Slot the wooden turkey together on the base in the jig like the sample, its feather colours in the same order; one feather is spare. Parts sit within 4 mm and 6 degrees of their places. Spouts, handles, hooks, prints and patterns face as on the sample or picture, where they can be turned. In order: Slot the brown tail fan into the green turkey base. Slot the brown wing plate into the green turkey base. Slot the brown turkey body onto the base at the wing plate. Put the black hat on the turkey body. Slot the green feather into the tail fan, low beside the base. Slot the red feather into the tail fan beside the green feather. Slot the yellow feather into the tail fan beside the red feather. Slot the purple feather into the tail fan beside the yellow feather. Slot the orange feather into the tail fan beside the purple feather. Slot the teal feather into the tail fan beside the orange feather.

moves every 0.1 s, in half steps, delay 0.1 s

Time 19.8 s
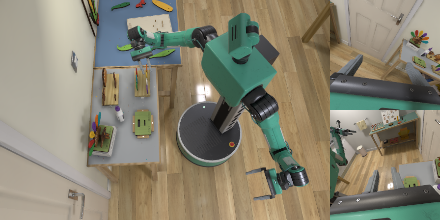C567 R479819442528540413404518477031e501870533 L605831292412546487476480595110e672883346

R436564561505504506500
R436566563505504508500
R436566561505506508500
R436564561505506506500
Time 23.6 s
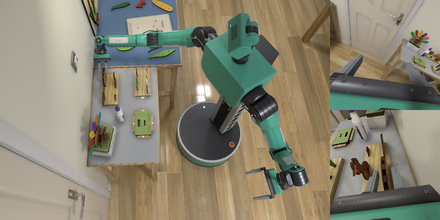C567 R399909490503557418400500497031e490862527 L605830292412546487476480595110e672883346

R504512483
hold
R502498500
R502498500500500500469
hold
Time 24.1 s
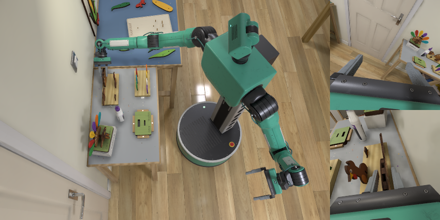C567 R400911488502557418400499497031e490863526 L605830292412546487476480595110e672883346

hold
hold
hold
hold
R502474500
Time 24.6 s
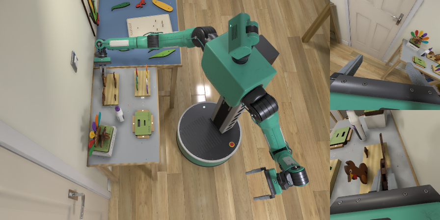C567 R400911488502557418400499497012e490863526 L605830292412546487476480595110e672883346

R504450498e507502509
R509428493e512504515
R518416482e516506523
R529416467e522510522
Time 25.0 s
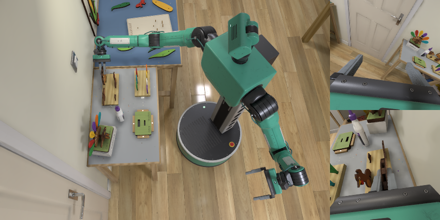C567 R401897486502558418400499497012e493864530 L605830292412546487476480595110e672883346

R541426452e528518515
R552440437e531524509
R561452428e532528503
R565462423e532530499
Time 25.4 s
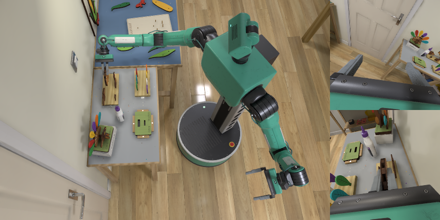C567 R410885474502558418400499497012e499868533 L605830292412546487476480595110e672883346

R567472421e529530493
R569480421e527528489
R571484421500498498500e527528487
R571490421e527528483
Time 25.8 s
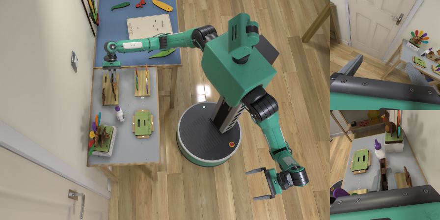C567 R425879457502557418400499497012e506874532 L605830292412546487476480595110e672883346

R571494421e526528481
R569502421e526528477
R569510421e528530473
R564518419e525530469
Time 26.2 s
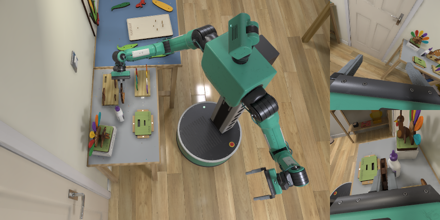C567 R440879439503558418400500497012e512880528 L605831292412546487476480595110e672883346

R560526418e525530465
R554536418e524528459
R551542421e526528457
R547546425e526526457
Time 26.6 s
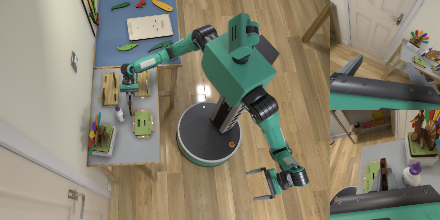C567 R452886420503557418400500496012e518887521 L605831292412546487476480595110e672883346

R541550430e526524457
R531550445
R521548464
R512542483
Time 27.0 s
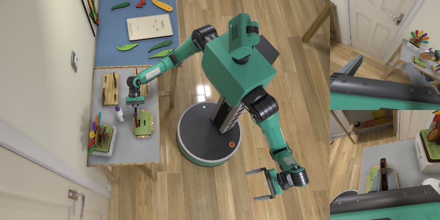C567 R460897406503557418400500496012e523892512 L605831292412546487476480595110e672883346

R506532495
R502516502
R500504504
hold
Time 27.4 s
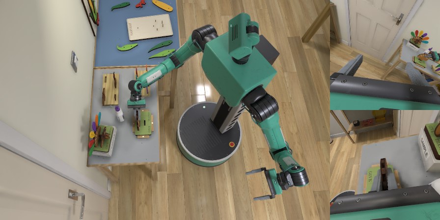C567 R461903404503557418400500496012e526893511 L605831292412546487476480595110e672883346

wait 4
R500498504
hold
hold
hold
R502502502
R502506502
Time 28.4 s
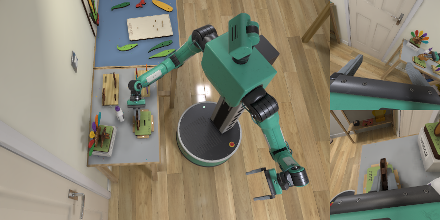C567 R461903404503557418400500496012e526893511 L605831292412546487476480595110e672883346

R502508500
R504508500
R504508502498500502500
R502510502
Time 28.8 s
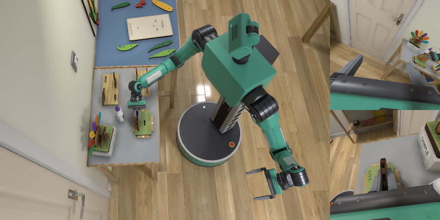C567 R462905404503557418400500496012e527894511 L605831292412546487476480595110e672883346

R500510502
R500508502
R500512502
R500516502e507506493
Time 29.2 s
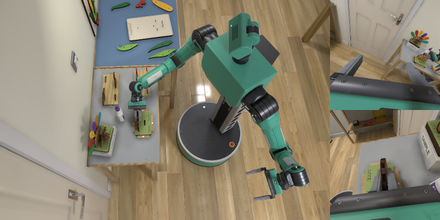C567 R462907404502556418400499496012e528894511 L605831292412546487476480595110e672883346

R500518502
R500522502
R500526500
R500530500504500500500
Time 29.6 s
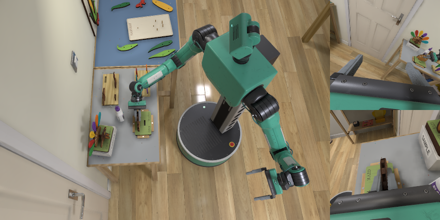C567 R462908404502556417400499497012e528894510 L605831292412546487476480595110e672883346

R500534498
R502534498
R498498502502500500500
R498492502
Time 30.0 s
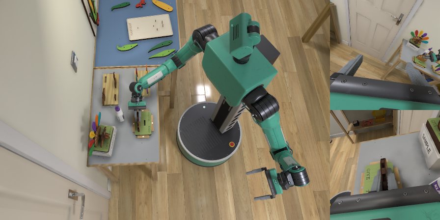C567 R462910404502556417400499497012e529895510 L606831292412546487476480595110e672883346

hold
hold
hold
hold
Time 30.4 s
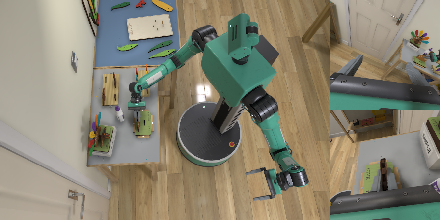C567 R461909404502557418400499496012e528894511 L605831292412546487476480595110e672883346

hold
R502498502 L500500502
R504502502502500500500
R504506502
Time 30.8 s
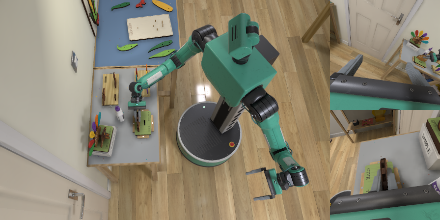C567 R461909404502557418400499496012e528894511 L605831292412546487476480595110e672883346

R502508502
R502510502
R502514502
R502518500
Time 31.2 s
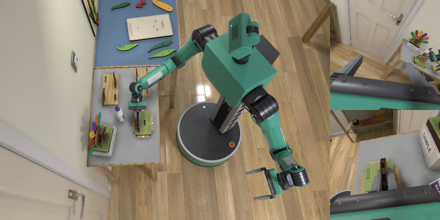C567 R462910404502557418400499497012e528894511 L605831292412546487476480595110e672883346

R502522500
R502526500
R502532500504500498500
R502534498
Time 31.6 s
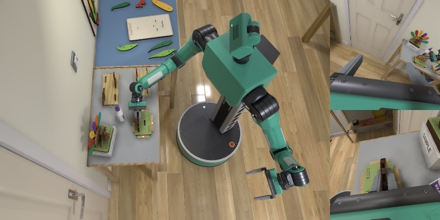C567 R462910404502557418400498497012e528894511 L605831292412546487476480595110e672883346

R502534498
R502532498504500500500
hold
hold
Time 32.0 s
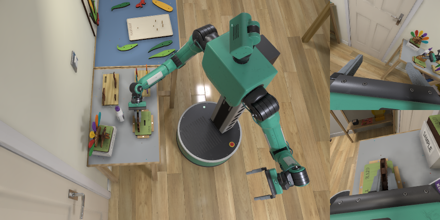C567 R462911404502557418400499497012e528894510 L606831292412546487476480595110e672883346

hold
R502528498
R502514500
R502500502500500498510
R504498502
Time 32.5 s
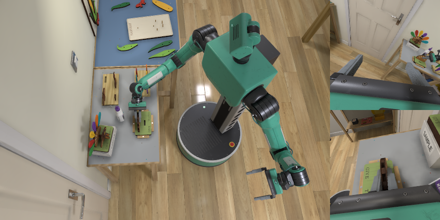C567 R462911404502558418400499497012e528894511 L605831292412546487476480595110e672883346

R504498502500500500500
hold
R503494506
R500486520e505498508
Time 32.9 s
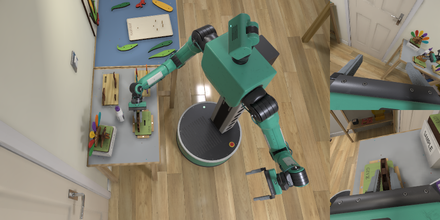C567 R462911404502558418400499497022e528894511 L605831292412546487476480595110e672883346

R500476536
R499468548
R497462557
R492458565502500500500
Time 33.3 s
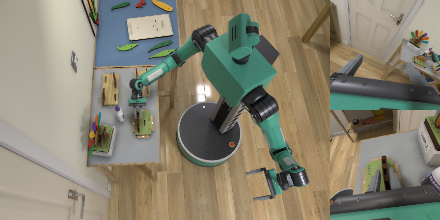C567 R462905412502558418400499497022e529892519 L605831292412546487476480595110e672883346

R485458570504500500500e488480545
R469460575506500499500e480476540
R453466577508500499503e467470537
R441472574508498501500e459468532
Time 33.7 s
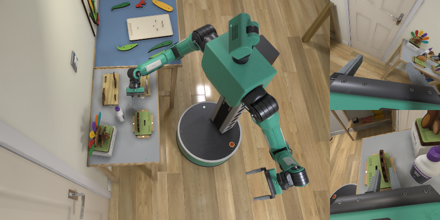C567 R458898426502560420400500497022e527889526 L605831292412546487476480595110e672883346

R433480571508498501500e454468525
R426484567510500501500e450466519
R424490564510500501500e449464511
R419494560510500499500e446464505
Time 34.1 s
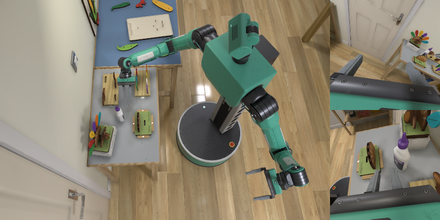C567 R443893441502565424400499496025e517881532 L605831292412546487476480595110e672883346

R417498556512502499500e445466497
R417506552512502501500
R414512549510500501500
R413524539508500501500
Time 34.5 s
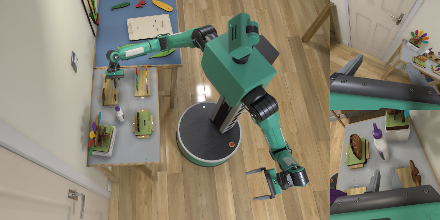C567 R424893454502571430400500497025e505873532 L605831292412546487476480595110e672883346

R416534528508500501500
R431540513508500501500
R448540501506500501500
R467536491504502502500
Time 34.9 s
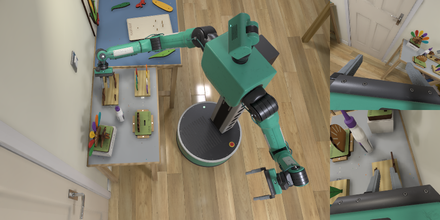C567 R406900460503575434400501496025e493867525 L605831292412546487476480595110e672883346

R485528487
R495516492502500502500e496506480
hold
hold
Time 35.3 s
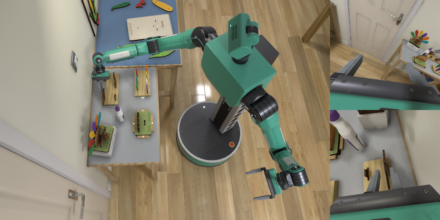C567 R401907458503577436400500496025e489867519 L605831292412546487476480595110e672883346

hold
R503510490
R502520480
R502526476
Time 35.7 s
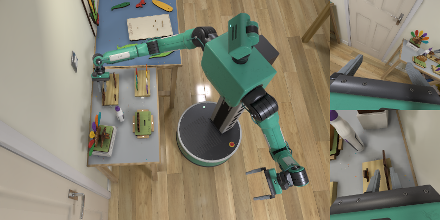C567 R401909457503577436400500496025e489867518 L605831292412546487476480595110e672883346

R502528476
R502524478
R502518482500502502500
R503510490
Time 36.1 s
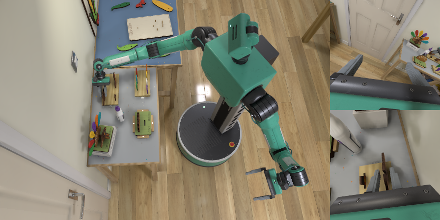C567 R401915451502577436400500497025e489869513 L605831292412546487476480595110e672883346

hold
hold
R502498502500500500475
hold
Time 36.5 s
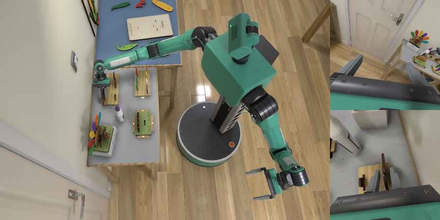C567 R401915451502577436400499497018e489869513 L605831292412546487476480595110e672883346

hold
hold
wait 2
R502476502
R506452501
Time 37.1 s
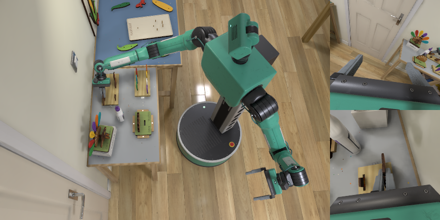C567 R401915451502577436400499497006e489869513 L605831292412546487476480595110e672883346

R520438498
R538432496e517504527
R558428492e525512532
R573430489
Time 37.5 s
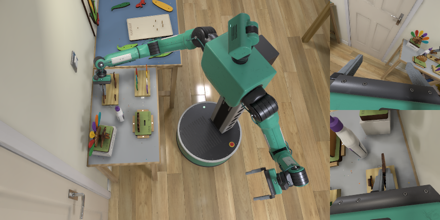C567 R407901450501577436400499497006e493869521 L605831292412546487476480595110e672883346

R585438484
R590448479
R594460473e537516525
R597466466e536520517
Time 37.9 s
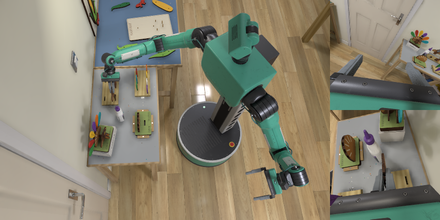C567 R425889446501577436400499497006e501872529 L605831292412546487476480595110e672883346

R597476460e533520509
R594482455e530520501
R591488447e525522490
R586496437e520526480
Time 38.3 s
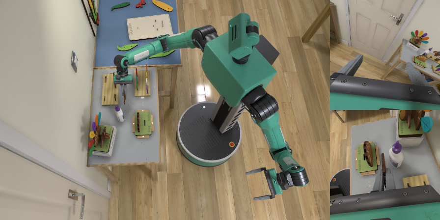C567 R446884436501577436400499497006e509877530 L605831292412546487476480595110e672883346

R578504430e515528466
R569512425e512528457
R561524424e513528452
R553536424e517530450
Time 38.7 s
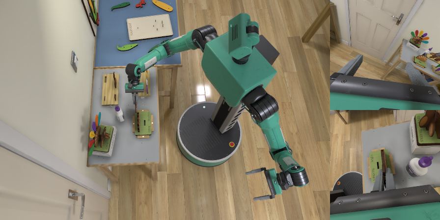C567 R461885422502577436400500497006e511882524 L605831292412546487476480595110e672883346

R540552436e524528455
R529564449e529526467
R519570468e528520481
R511568485e525514491
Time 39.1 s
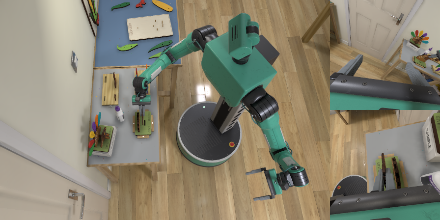C567 R471898406502577436400500497006e518889514 L605831292412546487476480595110e672883346

R506554495e520510498
R504536502500500500500e514506501
R502518504
hold
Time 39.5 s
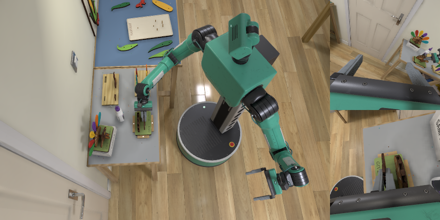C567 R472909405502577436400500497006e521891514 L605831292412546487476480595110e672883346

hold
R500498502
hold
R498502502
R498508502
R498510502
